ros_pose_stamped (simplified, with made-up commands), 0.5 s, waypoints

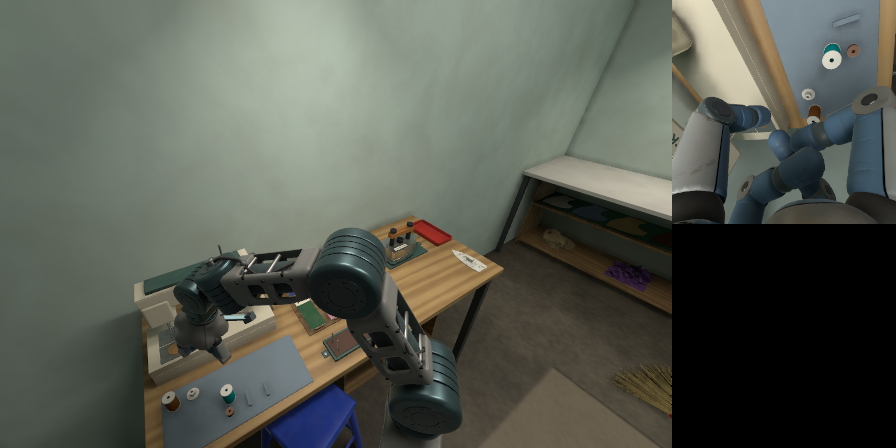R 524 235 205, 32 22 -92, -53 85 2, 5, tips 0 -32 157, 21 0 124, 0 -8 141, 23 0 98. Base. Camera 20 123 805, 75 -38 -54, -45 -89 0
pose: {position: {x: 0.5242, y: 0.2355, z: 0.2053}, orientation: {x: -0.267, y: 0.944, z: 0.062, w: 0.185}}
gripper: {position: 0.0050}
thumb: {thumb_x: 0.0000, thumb_y: -0.0323, thumb_z: 0.1572}
index: {index_x: 0.0209, index_y: 0.0000, index_z: 0.1242}
middle: {middle_x: 0.0000, middle_y: -0.0083, middle_z: 0.1414}
ring: {ring_x: 0.0234, ring_y: 0.0000, ring_z: 0.0981}
base: {forward: 0.0000, left: 0.0000, turn_left: 0.000}

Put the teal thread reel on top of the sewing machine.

pose: {position: {x: 0.4744, y: 0.2149, z: 0.0849}, orientation: {x: -0.135, y: 0.956, z: 0.037, w: 0.258}}
gripper: {position: 0.0047}
thumb: {thumb_x: 0.0000, thumb_y: -0.0320, thumb_z: 0.1570}
index: {index_x: 0.0206, index_y: 0.0000, index_z: 0.1250}
middle: {middle_x: 0.0000, middle_y: -0.0082, middle_z: 0.1414}
ring: {ring_x: 0.0234, ring_y: 0.0000, ring_z: 0.0978}
base: {forward: 0.0001, left: 0.0000, turn_left: 0.000}
